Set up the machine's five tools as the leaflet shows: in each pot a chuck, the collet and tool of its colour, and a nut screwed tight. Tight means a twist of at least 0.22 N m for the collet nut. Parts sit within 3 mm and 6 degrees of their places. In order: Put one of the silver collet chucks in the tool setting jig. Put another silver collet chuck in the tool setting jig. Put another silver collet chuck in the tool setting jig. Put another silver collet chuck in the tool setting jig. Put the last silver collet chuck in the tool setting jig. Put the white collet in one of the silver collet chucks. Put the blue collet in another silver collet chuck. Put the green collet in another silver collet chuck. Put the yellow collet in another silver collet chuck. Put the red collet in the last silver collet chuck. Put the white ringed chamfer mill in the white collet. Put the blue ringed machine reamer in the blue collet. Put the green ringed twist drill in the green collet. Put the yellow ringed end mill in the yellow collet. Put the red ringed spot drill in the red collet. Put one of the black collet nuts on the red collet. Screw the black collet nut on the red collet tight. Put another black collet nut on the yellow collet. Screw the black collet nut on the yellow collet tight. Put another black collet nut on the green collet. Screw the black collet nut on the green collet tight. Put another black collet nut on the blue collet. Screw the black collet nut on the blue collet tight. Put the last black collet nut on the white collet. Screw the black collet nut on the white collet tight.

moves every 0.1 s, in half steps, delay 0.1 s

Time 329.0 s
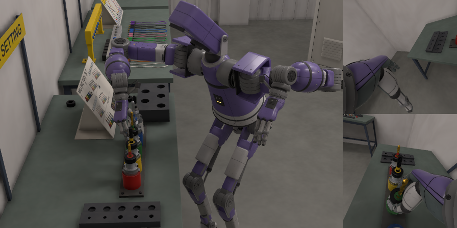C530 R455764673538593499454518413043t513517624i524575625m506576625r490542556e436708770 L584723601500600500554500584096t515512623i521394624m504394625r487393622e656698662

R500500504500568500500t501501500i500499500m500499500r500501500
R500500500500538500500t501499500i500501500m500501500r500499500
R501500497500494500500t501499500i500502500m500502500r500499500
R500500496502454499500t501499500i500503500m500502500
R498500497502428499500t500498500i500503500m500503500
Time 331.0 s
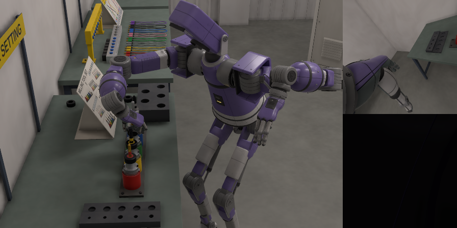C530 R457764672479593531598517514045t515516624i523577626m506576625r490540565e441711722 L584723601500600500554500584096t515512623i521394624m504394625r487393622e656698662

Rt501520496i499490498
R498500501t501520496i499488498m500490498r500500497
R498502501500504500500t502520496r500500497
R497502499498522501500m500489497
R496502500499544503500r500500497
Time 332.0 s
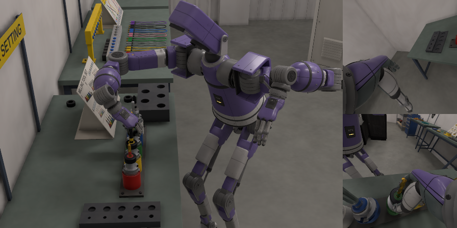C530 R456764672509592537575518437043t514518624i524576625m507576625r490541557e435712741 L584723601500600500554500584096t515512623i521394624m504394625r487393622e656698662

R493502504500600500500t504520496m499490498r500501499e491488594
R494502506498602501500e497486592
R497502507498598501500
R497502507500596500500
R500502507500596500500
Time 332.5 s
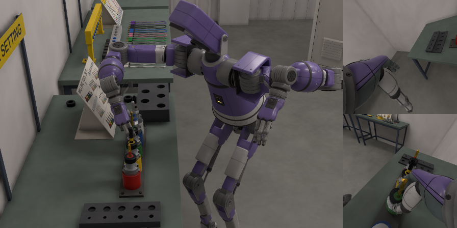C530 R455764673535593515495518402043t515517624i524575625m506575625r490542556e435709764 L584723601500600500554500584096t515512623i521394624m504394625r487393622e656698662

R502502506500592500500
R502502506500590500500t503517497i499492499m500493498r500501499
R502500503500578500500t501507499i500497499m500497499
R503500501500558500500t501500500i500501500m500501500r500499500
R502500499500518500500t501499500i500501500m500501500r500499501
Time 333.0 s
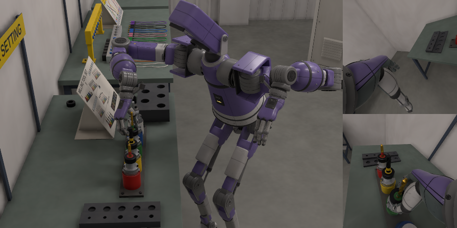C530 R455764673535593487431517430045t513516624i524576625m506576625r490543556e436708770 L584723601500600500554500584096t515512623i521394624m504394625r487393622e656698662

R501502497502478499500t501499500i500502500m500502500
R500502496502442499500t501498500i500503500m500502500
R500500493502420499500t500497500i500504500m500504500
R500500493500412500500
R500500493500408500500r500500501e492502455
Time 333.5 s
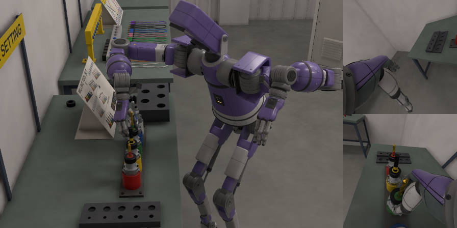C530 R456764673537593507474518405053t514512624i524580625m506580625r490542557e435709767 L584723601500600500554500584096t515512623i521394624m504394625r487393622e656698662

R501500494500404500500i500501500r500499503
R503498493497404499500t501500500r500499505
R507500496499400498500r500499506
R507500496500400500500r500499506e503508408
R507500496500400500500e509500404
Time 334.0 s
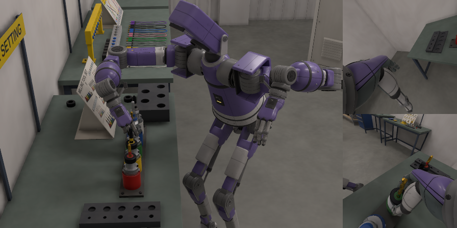C530 R456764672518593533558517421054t515512624i524581625m506581625r490541563e435712747 L584723601500600500554500584096t515512623i521394624m504394625r487393622e656698662

R506500498500400500500e515500405
R507500500500404500500t500505500i500495500m500495500r500500501
R507500500499402503500
R506500501499410503500t500505500i500495500e522494431
R504500502501430502500t500504500i500497500m501500500
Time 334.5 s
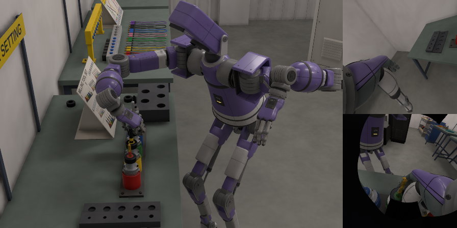C530 R456764672486593534598517495047t515515624i524577625m506577625r490540566e439712726 L584723601500600500554500584096t515512623i521394624m504394625r487393622e656698662

R501500502501456502500t500506500m500498500
Rt501514498i499493499m500494499r500500497
R500500500500496500500t501520496i499490498m500490497
Rr500500497
Rt500520496i499488498m500488497r500500497
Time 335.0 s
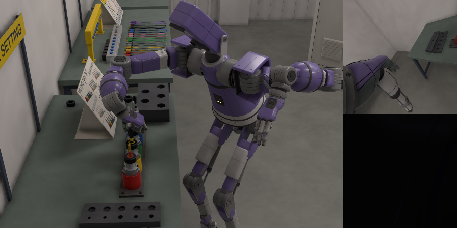C530 R456764672479593531597517515044t516517624i524576625m506577625r490540563e441712722 L584723601500600500554500584096t515512623i521394624m504394625r487393622e656698662

R499500498500510500500
R497500499500530500500r500500497
R496500498501556502500r500500497
R493502497501580502500e481498555
R492502498500594500500t502520496r500501498
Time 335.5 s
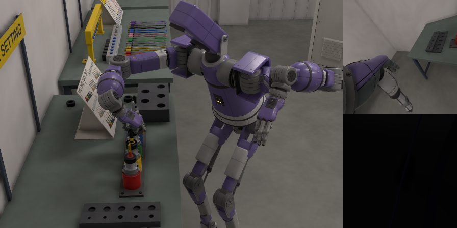C530 R456764672492592537596518478043t515517624i525575625m507576625r490540558e438712729 L584723601500600500554500584096t515512623i521394624m504394625r487393622e656698662

R491500501498600501500
R491500501498598501500e483498592
R492502503500598500500m499489498r500501499e489490593
R492502503500600500500e494486594
R493500504500598500500
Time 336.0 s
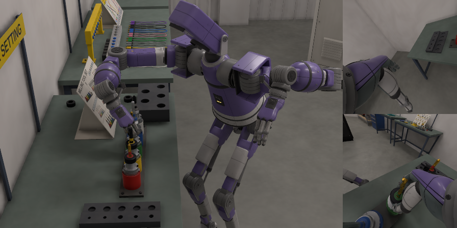C530 R456764673524593529541518410043t515517624i525575625m506576625r490542557e434711753 L584723601500600500554500584096t515512623i521394624m504394625r487393622e656698662

R494500506500598500500t502521496i498490499m500490498r499501499
R496502505500596500500
R497502507500592500500
R499502506500592500500t502520496i498491498m500491498e507486533
R500502504500586500500t501512498i499495499m500494499
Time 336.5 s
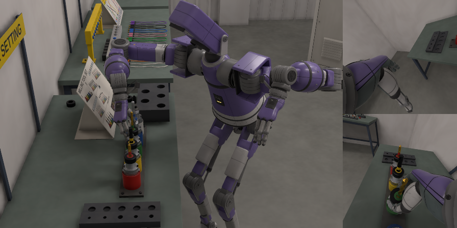C530 R456764673538593500457517412043t515516624i524575626m506576625r489543556e436708769 L584723601500600500554500584096t515512623i521394624m504394625r487393622e656698662

R500500504500570500500t501503500i500499500m500499500
R499500503502546499500t500499500i500501500m500501500
R499502498502502499500t501499500i500501500m500501500
R500502496502462499500t501498500i500502500m500502500
R500500496502432499500t501498500i500503500m500502500
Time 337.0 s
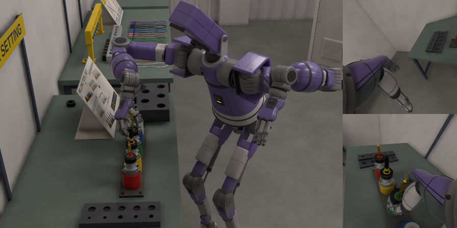C530 R456764673537593492439518423048t515514625i524577626m506578625r489543556e436708770 L584723601500600500554500584096t515512623i521394624m504394625r487393622e656698662

R498500494500416500500t500497500i500505500m500504500r500499502
R500500493500410500500t500498500r501498506
R502500492500406500500t500499500m500502500r501497507
R503498493499402498500t500501500r501498506
R504498495499402498500r500500504
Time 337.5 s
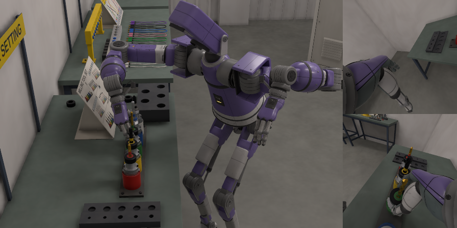C530 R455764673531592522516518403055t515511625i524581626m506581625r490540563e434711759 L584723601500600500554500584096t515512623i521394624m504394625r487393622e656698662

R505500497497402499500r500500503e500508415
R507500496498400501500
R507500496500400500500r500500501
R508500497500402500500t500502500i499498500m500497500e516502411
R507502500500400500500t500505500i499495500m500495500e521496415
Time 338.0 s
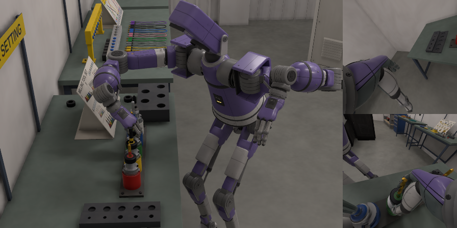C530 R456764672502593537587517453053t515513625i524581626m506581626r490540566e436713736 L584723601500600500554500584096t515512623i521394624m504394625r487393622e656698662

R506500501501402502500m500495500
R506500501501418502500t500505500i500495500m500495500
R503500501501442502500t500503500i500499500m500498500
R501500502501466502500t500511498i500495499m500496498r500500498
Rt501518496i499491498m500492497r500500497
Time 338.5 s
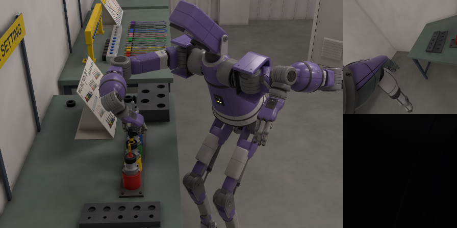C530 R457764672479593531598517514045t515517625i524577626m506577625r490540565e441713722 L584723601500600500554500584096t515512623i521394624m504394625r487393622e656698662

R498502501t501520496i499490498m500491497
Rt501520496i499489498m500489498r500500497
R498500501498502501500r500500497
R498500501498518501500e494494513
R497502499500540500500r500500497
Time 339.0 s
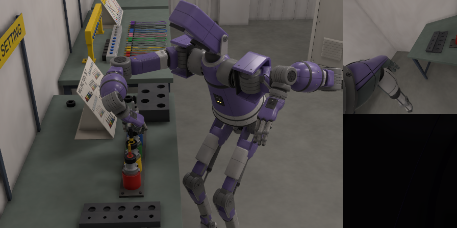C530 R456764672480593532598517510043t514518624i524576625m506576625r490540561e441712723 L584723601500600500554500584096t515512623i521394624m504394625r487393622e656698662

R494502499500566500500
R493502500501586502500t503520496r500501497e479502559
R493502500501598502500
R492502503500602500500e479496590
R492502503500598500500t504520496r500501499e485494591
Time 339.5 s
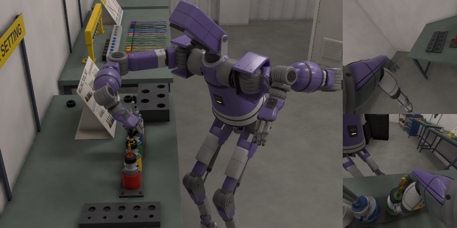C530 R456764672508593537577518439043t514518624i524576625m506576625r490541557e436712740 L584723601500600500554500584096t515512623i521394624m504394625r487393622e656698662

R493502504500598500500e490492592
R494502506498600501500e496490593
R497502507498600501500r499501499e502486592
R497500507500598500500
R499502506500592500500
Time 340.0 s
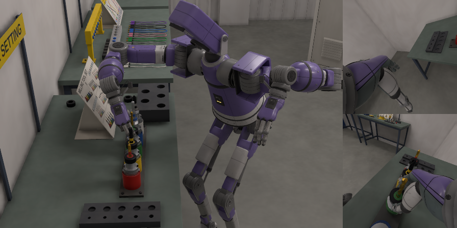C530 R455764673534593516499518402043t515517624i524576625m506576625r489543556e435709763 L584723602500600500554500584096t515512623i521394624m504394625r487393622e656698662

R500502504500594500500
R502500506500592500500t503520496m500491498
R502500503500580500500t501510499i499496500m500496499
R501500502500562500500t501500500i500501500m500499500
R502500499500528500500t501499500m500501500
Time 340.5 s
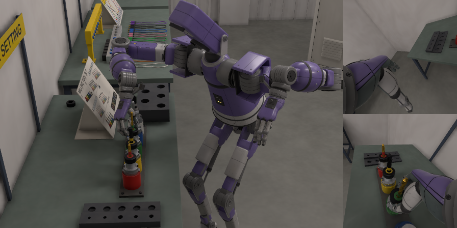C530 R455764673536593488432517429044t514516624i524576625m506576625r489543556e436708770 L584723601500600500554500584096t515512623i521394624m504394625r487393622e656698662

R501502497502484499500t501499500i500502500m500502500
R500502496502448499500t501499500i500502500m500502500
R498502494502424499500t501497500i500504500m500503500
R500500493500412500500t500497500m500503500
R500498493500408500500t500497500i500502500
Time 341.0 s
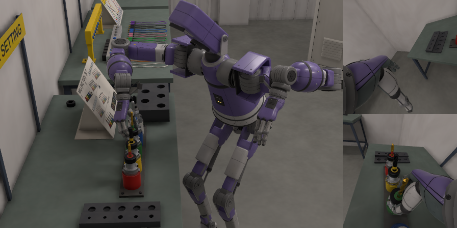C530 R456764673537593506472518406052t515512624i524580625m506580625r489543556e436709768 L584723601500600500554500584096t515512623i521394624m504394625r487393622e656698662

R501500494500406500500t500499500r500499504e492506443
R504500495500402500500i500501500r500499505
R506498494500402500500t500501500r501499505
R506498494499400498500r501499505
R507500496499400498500r500499505e508504409
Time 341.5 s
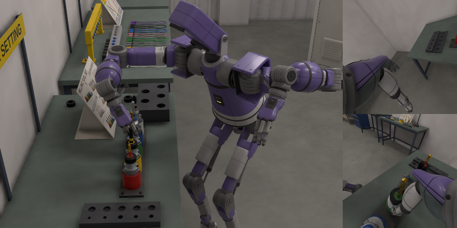C530 R456764672519592533556518419054t515512624i524581625m506581625r490541562e434713748 L584723601500600500554500584096t515512623i521394624m504394625r487393622e656698662

R506502498500402500500r500499504e514498410
R507500500499402503500t500505500i500495500m500496500r500499503
R507500500498400501500m500495500
R506500501500408500500t500505500i500495500m500495500e523496428
R503502501501430502500t500499500i500500501m500499500
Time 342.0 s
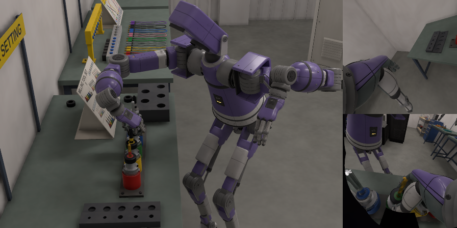C530 R456764672487593534598516493046t515515624i524577625m506577625r490540566e439713726 L584723601500600500554500584096t515512623i521394624m504394625r487393622e656698662

R501500502501454502500t500507499i499498500m500498499r500500499
R501500502501476502500t501515498i499493499m500494498r500500497
Rt501521496i499490498m500490497
Rr500500497
Rt501520496i499489498m500489498r500500497
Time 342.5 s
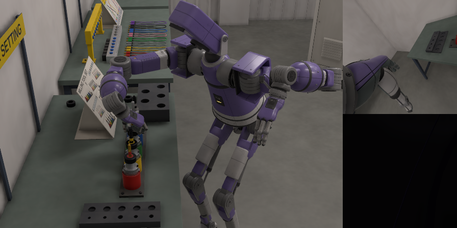C530 R456764672479593531597517515043t515518624i524576625m506577625r490540563e441712722 L584723601500600500554500584096t515512623i521394624m504394625r487393622e656698662

R498500501500508500500r500500497
R497500499500526500500r500500497
R496502500500550500500r500501497
R494502499500576500500e481498552
R493502500501590502500
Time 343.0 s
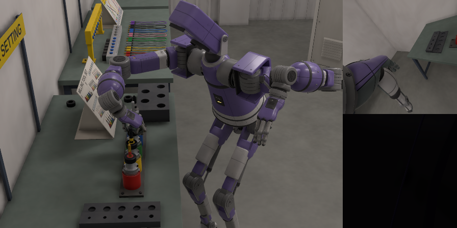C530 R456764672491593536597517481043t514518624i524576625m506576625r490541559e439713728 L584723601500600500554500584096t515512623i521394624m504394625r487393622e656698662

R491502501501598502500t503520496r500501498
R492502503500602500500e480498591
R493500504498602501500e485492595
R493500504498600501500r500501499e492490595
R496502505500600500500e499490591
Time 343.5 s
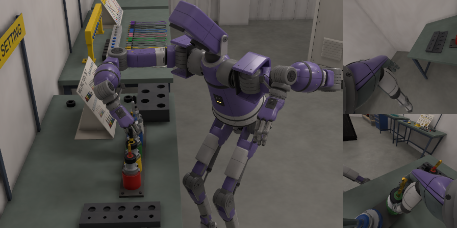C530 R455764673523593530543518412043t514517624i524576625m506576625r490542557e434711752 L584723601500600500554500584096t515512623i521394624m504394625r487393622e656698662

R496502505500596500500
R497500507500596500500
R499500506500596500500
R502502506500592500500e507486543
R502500506500586500500t503516497i499493499m500493498
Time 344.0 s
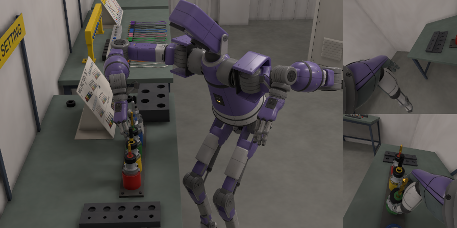C530 R455764673537593501460517410043t514517624i524575625m506576625r490543556e436708769 L584723601500600500554500584096t515512623i521394624m504394625r487393622e656698662

R502500503499574498500t501505500i500498500m500497500
R501500502500554500500t500499500i500501500m500501500
R501500497500510500500t501499500m500501500
R500502496502470499500t501499500i500502500m500502500
R500502496502438499500t501498500i500503500m500502500
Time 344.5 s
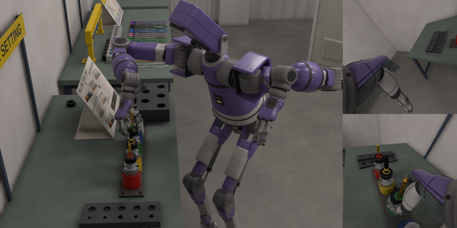C530 R456764673537593491437517424048t514514624i524576625m506578625r490543556e436708770 L584723601500600500554500584096t515512623i521394624m504394625r487393622e656698662

R500500496502418499500t501497500i500504500m500503500
R500500493500408500500r500500501
R500500493500408500500r500499502
R503500493500406500500i500501500m500501500r500499505
R504498495499402498500t500501500r500499505e495510425
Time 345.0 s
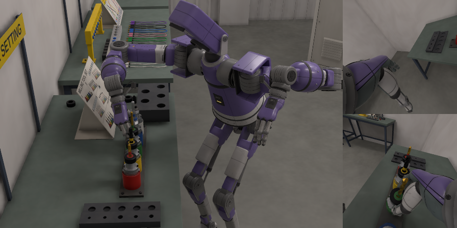C530 R455765673532593521512518402054t515511624i524580625m506581625r490542558e435711760 L584723601500600500554500584096t515512623i521394624m504394625r487393622e656698662

R504500495499400498500r500499506
R506500494498400501500r500499505
R508500497498402501500e510504408
R507500500500402500500t500501500i500499500m501499500r500500502e515498409
R506500498501402502500t500505500i500495500m501495500r500500501
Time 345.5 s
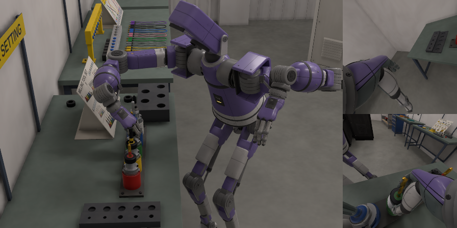C530 R456764672503593537585517450053t515512624i524581625m506581625r490540565e436713737 L584723601500600500554500584096t515512623i521394624m504394625r487393622e656698662

R507500500501402502500
R506500501501418502500t500505500i500495500m500495500e521494437
R504502502501438502500t500501500i499500500m500499500
R501500502501462502500t500509499i499496500m500496499r500500499
Rt501517497i499493499m500493498r500500497
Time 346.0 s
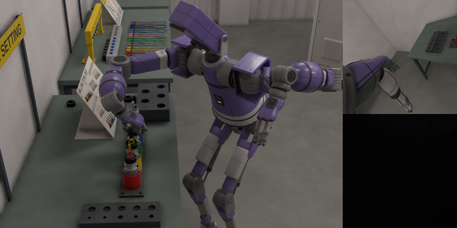C530 R457764672480593532598517511046t515515625i524577625m507577625r490540566e441712723 L584723601500600500554500584096t515512623i521394624m504394625r487393622e656698662

Rt501520496i499490498m499491497
R498500501500500500500m499490497r500500497
Rt500520496i499489498m500488497r500500497
hold
R499500498500514500500r500500497
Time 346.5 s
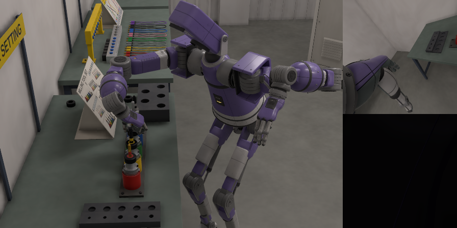C530 R456764672479593531597517515043t515518624i523576625m506577625r490540561e441712722 L584723601500600500554500584096t515512623i521394624m504394625r487393622e656698662

R497500499500536500500
R494502499498562501500r500501497
R494502499501582502500e480498558
R493502500500596500500
R491502501500598500500t503520496r500501498
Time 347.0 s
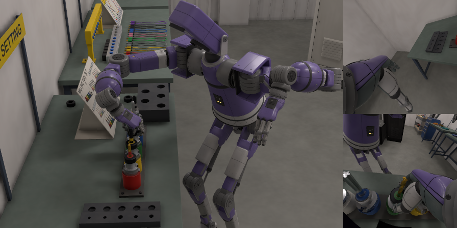C530 R456764672500593538589518457043t514518624i524575625m507577625r490541557e437713734 L584723601500600500554500584096t515512623i521394624m504394625r487393622e656698662

R492502503500600500500e484496589
R492502503500600500500e490488595
R493502504500598500500e495488596
R494500506498600501500e500488593
R496500505500596500500e505486578
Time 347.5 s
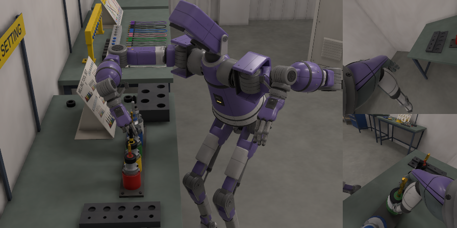C530 R455765673530593523520518404043t515517624i524575625m507576625r490542556e434711758 L584723601500600500554500584096t515512623i521394624m504394625r487393622e656698662

R497500507500596500500
R499500506500594500500
R500502504500590500500
R500500504500582500500t501512498i499495499m500494499
R500500504500568500500t501501500i500499500m500499500
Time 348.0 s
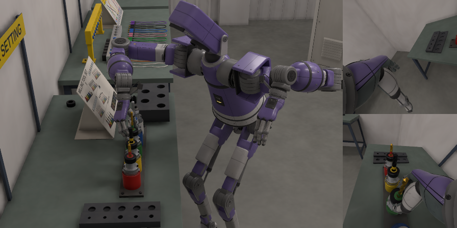C530 R455765673537593493442517420043t514517624i524575625m507576625r490542556e436708770 L584723601500600500554500584096t515512623i521394624m504394625r487393622e656698662

R500500500500538500500t501499500i500501500m500501500
R501500497502494499500t501499500i500502500m500502500
R500502496502456499500t501499500i500503500m500502500
R500502496502430499500t500498500i500503500m500503500
R498500494500414500500t500497500i500503500
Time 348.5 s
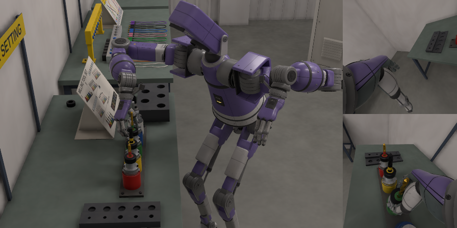C530 R456765673538593499453518414050t515514624i524578625m507579625r490542556e436709769 L584723601500600500554500584096t515512623i521394624m504394625r487393622e656698662

R498500494500408500500
R500500493500406500500r500499504
R503500493499402498500i500501500r500498506e493508431
R506500494499402498500t500501500r500498508
R507498496500400500500
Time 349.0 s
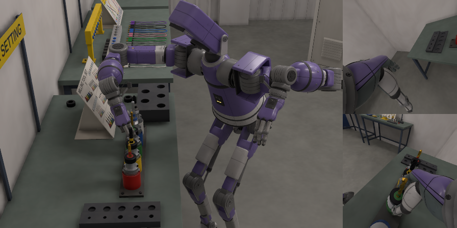C530 R455765672526593528536518408054t515512624i524580625m507581625r490540562e434711754 L584723601500600500554500584096t515512623i521394624m504394625r487393622e656698662

R508500497500400500500r500500504
R506500498500402500500e512502411
R506500498500402500500t500504500i500497500m500497500
R506498498498402501500i500498500m499499500
R507500500501404502500t501510499i499495500m499496499r500500499e524494427
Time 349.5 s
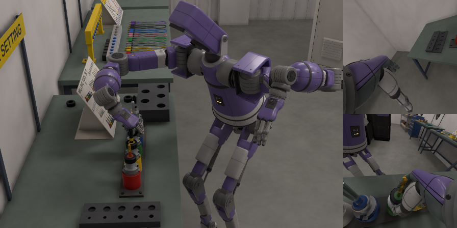C530 R456764672494593536595516474049t515515624i524579625m507579625r490540566e438713730 L584723601500600500554500584096t515512623i521394624m504394625r487393622e656698662

R504502502501424502500t500501500i500500501m500499500r500500501
R503500501501446502500t500508499i500497500m500496500r500500499
R501500502501472502500t500515498i500493499m500493499r500500497
R500500500t501520496i499491498m500491498r500500497
Rt501518497i499492499r500500497
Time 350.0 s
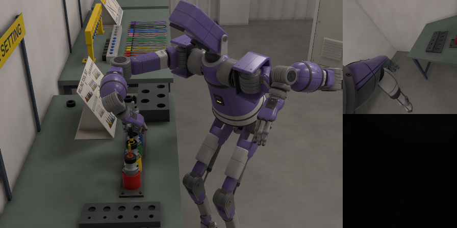C530 R456765672479593531597517515044t515518624i524577625m506577625r490540563e441713722 L584723601500600500554500584096t515512623i521394624m504394625r487393622e656698662

Rt501516497r500500497
R500500500498504501500t500511498i500494499m500494499
R498500501498518501500t500508499i500495500m500495500r500500497
R497502499500536500500t500506500i500497500m500496500r500501497
R494502499500556500500t502505500i499498500m500497500r500501498e486498538
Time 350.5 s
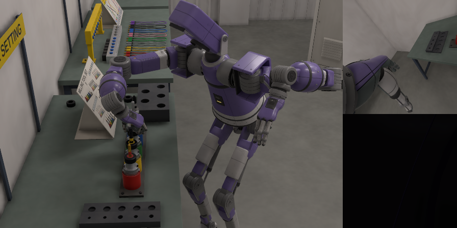C530 R456765672483593534599517501044t514517624i524576625m506577625r490541559e440713725 L584723601500600500554500584096t515512623i521394624m504394625r487393622e656698662

R494502499501572502500t502504500r500501500
R493502500501578502500t502503500i499499500m500498500r500500502
R494502502500582500500r500500503
R495500503500580500500t502503500r500500503e484496575
R494500502498578501500t502504499
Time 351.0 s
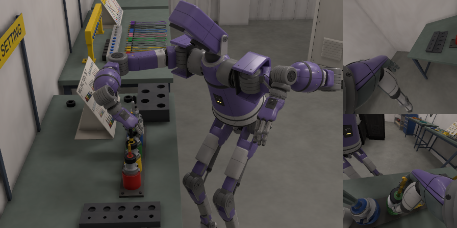C530 R456765672509592537576518438046t515516625i524577626m507578626r490541561e435713740 L584723601500600500554500584096t515512623i521394624m504394625r487393622e656698662

R494500502498580501500t501503500i500499500r500500502
R495500503499582498500t502507499i500497500m499497499e495490581
R496500505499580498500t503519497i499492499m499492498
R497500507500578500500t504530492i499487497m499486495r500500498
R499500506500580500500t506536489i498483496m500484494r500500497
